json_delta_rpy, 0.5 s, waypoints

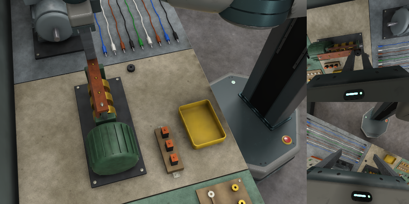R 323 -301 399, 0 0 -100, 0 100 0, 128. L 670 -136 193, 0 0 -100, -28 -96 0, 25. Camera 809 380 763, -29 -45 -85, -85 52 2

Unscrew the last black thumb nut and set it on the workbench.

{"right": {"position": {"x": -0.3, "y": 0.1, "z": 0.0}, "rotation": {"roll": 0.0, "pitch": -0.1, "yaw": 0.0}}, "left": {"position": {"x": -0.7, "y": -0.1, "z": 2.9}, "rotation": {"roll": 0.1, "pitch": 0.0, "yaw": 69.9}, "grip": 0.00}}
